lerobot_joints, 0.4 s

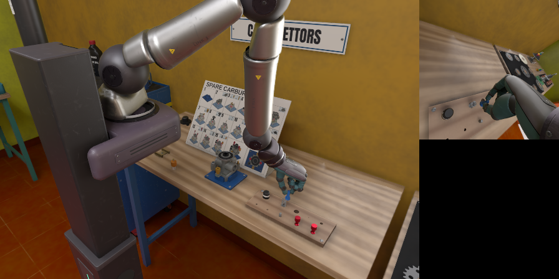R joints 64 64 15 116 7 -35 -23, 362 -315 87, 0 0 -100, 71 -71 0, 0, tips 15 37 124, 16 59 125, 7 44 68, -10 41 61, -21 40 55. Torso joints 912. Base. Camera -316 -592 657, 66 58 -48, 65 -76 -2
{"j1.pos": 64.4, "j2.pos": 63.5, "j3.pos": 15.4, "j4.pos": 116.0, "j5.pos": 6.6, "j6.pos": -35.1, "j7.pos": -23.4, "grip.pos": 0, "thumb_x.pos": 15.1, "thumb_y.pos": 37.2, "thumb_z.pos": 123.9, "index_x.pos": 15.8, "index_y.pos": 58.5, "index_z.pos": 124.8, "middle_x.pos": 6.7, "middle_y.pos": 43.8, "middle_z.pos": 68.3, "ring_x.pos": -9.8, "ring_y.pos": 41.4, "ring_z.pos": 61.0, "little_x.pos": -21.3, "little_y.pos": 40.1, "little_z.pos": 55.3, "t1.pos": 912.4, "forward.pos": 0.0, "left.pos": 0.0, "turn_left.pos": 0.0}

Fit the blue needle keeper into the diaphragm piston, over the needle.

{"j1.pos": 57.7, "j2.pos": 58.6, "j3.pos": 19.1, "j4.pos": 132.4, "j5.pos": 15.4, "j6.pos": -48.4, "j7.pos": -22.2, "grip.pos": 0, "thumb_x.pos": 15.3, "thumb_y.pos": 39.7, "thumb_z.pos": 123.2, "index_x.pos": 15.8, "index_y.pos": 56.4, "index_z.pos": 124.1, "middle_x.pos": 6.6, "middle_y.pos": 43.6, "middle_z.pos": 68.9, "ring_x.pos": -9.9, "ring_y.pos": 41.5, "ring_z.pos": 60.8, "little_x.pos": -21.2, "little_y.pos": 39.8, "little_z.pos": 55.5, "t1.pos": 913.1, "forward.pos": 0.0, "left.pos": 0.0, "turn_left.pos": 0.0}
